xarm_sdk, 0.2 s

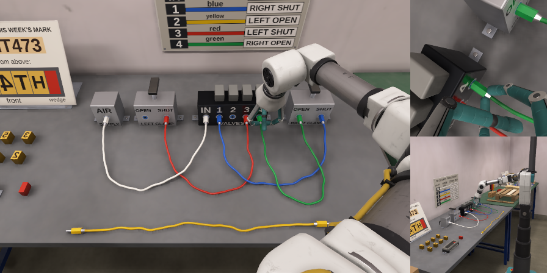R 642 -439 910, 37 -5 -93, -92 12 -37, 48, tips 0 53 154, 8 17 201, -10 17 201. Base. Camera 41 -193 1594, 62 -7 -78, -13 -99 -2
arm.set_servo_cartesian([642.2, -439.2, 909.8, -158.2, -0.1, -97.5])
arm.set_gripper_position(235)
arm.move_thumb(0.0, 53.2, 154.1)
arm.move_index(8.0, 17.0, 201.0)
arm.move_middle(-9.6, 17.4, 200.6)
base.move(0.0, 0.0, 0.0)

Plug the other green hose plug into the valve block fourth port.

arm.set_servo_cartesian([657.0, -440.1, 912.9, -157.1, 0.0, -97.5])
arm.set_gripper_position(173)
arm.move_thumb(0.0, 53.3, 154.5)
arm.move_index(-3.6, 1.7, 196.1)
arm.move_middle(2.6, 2.6, 195.6)
